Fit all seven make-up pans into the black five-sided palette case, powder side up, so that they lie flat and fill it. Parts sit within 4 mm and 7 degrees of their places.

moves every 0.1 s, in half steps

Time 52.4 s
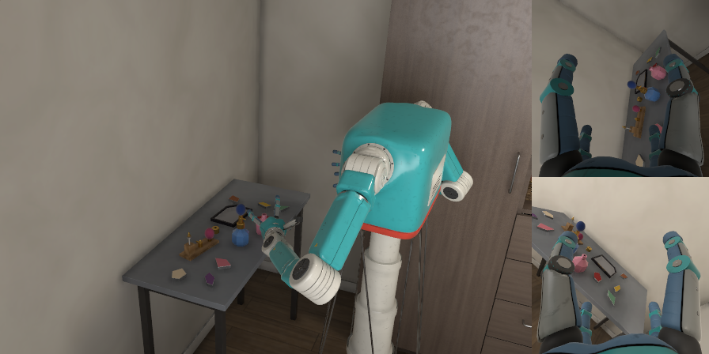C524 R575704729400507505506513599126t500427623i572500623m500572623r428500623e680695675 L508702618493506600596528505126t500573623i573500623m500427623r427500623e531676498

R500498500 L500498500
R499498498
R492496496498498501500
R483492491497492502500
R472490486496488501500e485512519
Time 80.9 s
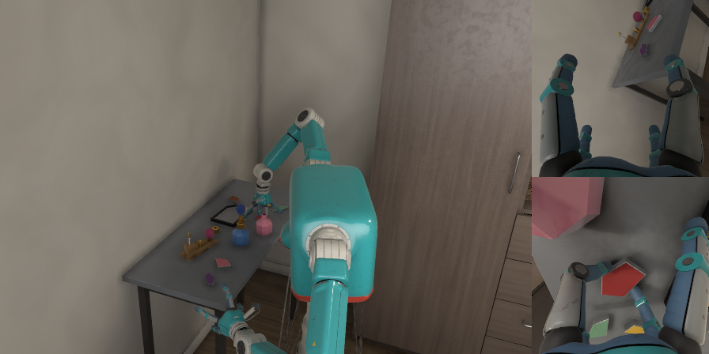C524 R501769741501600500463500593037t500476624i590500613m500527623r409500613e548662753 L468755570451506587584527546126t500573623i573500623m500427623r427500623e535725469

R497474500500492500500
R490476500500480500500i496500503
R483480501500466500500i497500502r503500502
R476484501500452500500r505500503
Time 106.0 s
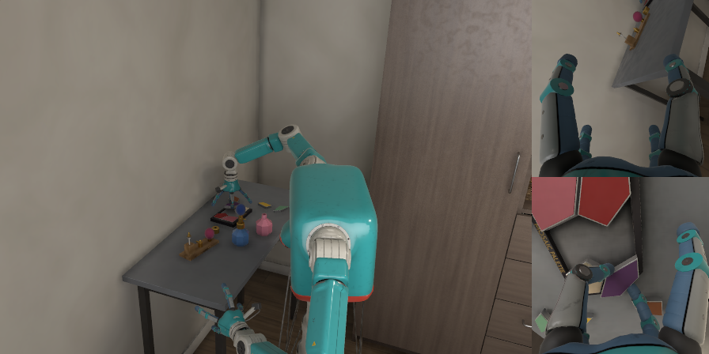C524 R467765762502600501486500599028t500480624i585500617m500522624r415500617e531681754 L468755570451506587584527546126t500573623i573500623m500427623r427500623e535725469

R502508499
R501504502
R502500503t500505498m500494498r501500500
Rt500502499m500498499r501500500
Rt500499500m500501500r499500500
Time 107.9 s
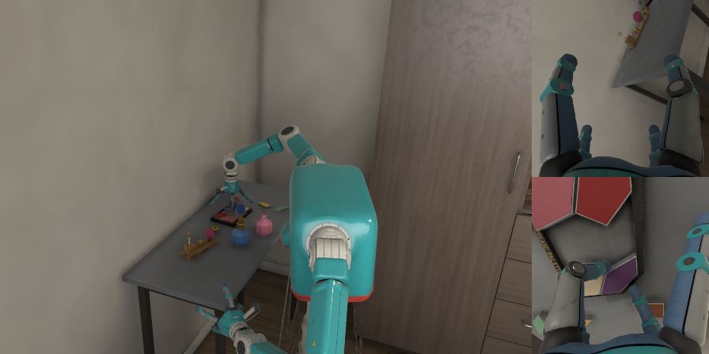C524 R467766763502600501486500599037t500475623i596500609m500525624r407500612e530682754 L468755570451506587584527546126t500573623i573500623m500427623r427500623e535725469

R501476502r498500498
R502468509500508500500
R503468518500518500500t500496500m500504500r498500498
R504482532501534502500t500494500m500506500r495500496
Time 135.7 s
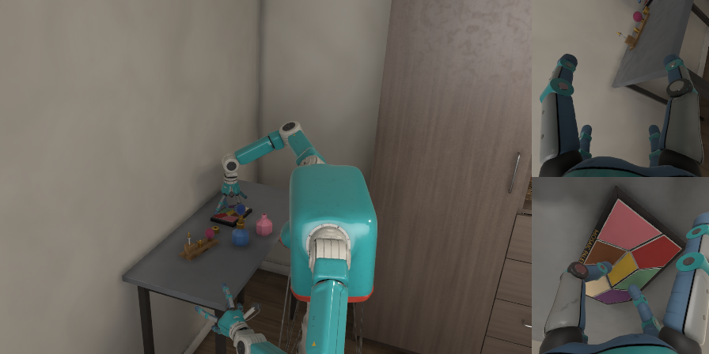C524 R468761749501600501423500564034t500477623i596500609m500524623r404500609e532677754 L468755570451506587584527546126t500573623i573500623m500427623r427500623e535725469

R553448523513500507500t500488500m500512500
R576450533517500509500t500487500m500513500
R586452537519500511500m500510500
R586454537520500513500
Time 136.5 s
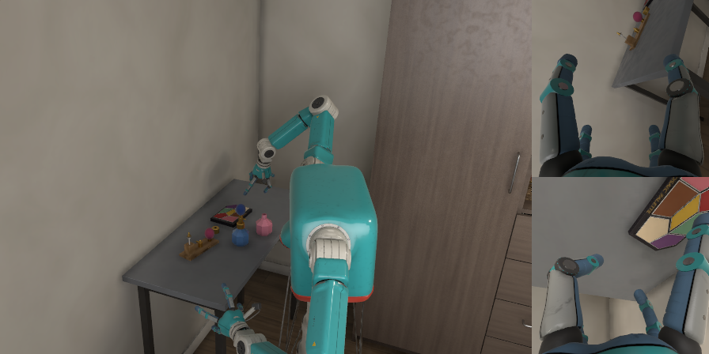C524 R499742763486595528425471560060t500463623i596500609m500537623r404500609e562645743 L468755570451506587584527546126t500573623i573500623m500427623r427500623e535725469

R542490518509500506500
R527496512507500502500
R515498506
R504498502
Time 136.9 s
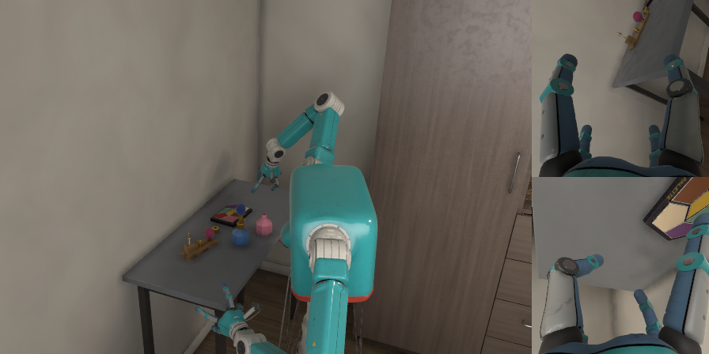C524 R506741766484593533426466558060t500463623i596500609m500537623r404500609e566641740 L468755570451506587584527546126t500573623i573500623m500427623r427500623e535725469

hold
hold
hold
hold
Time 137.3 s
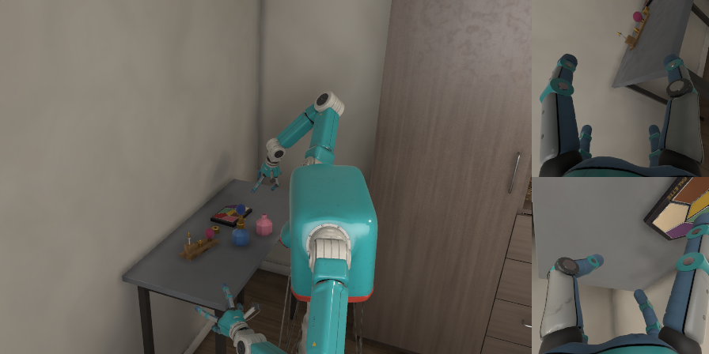C524 R506741766484593533426466558060t500463623i596500609m500537623r404500609e566641740 L468755570451506587584527546126t500573623i573500623m500427623r427500623e535725469

hold
hold
hold
hold
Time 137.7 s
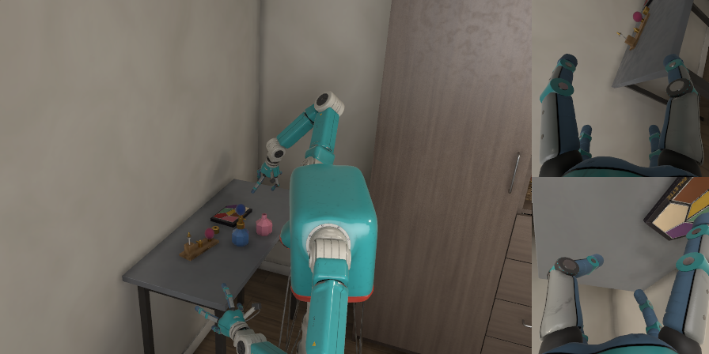C524 R506741766484593533426466558060t500463623i596500609m500537623r404500609e566641740 L468755570451506587584527546126t500573623i573500623m500427623r427500623e535725469

done
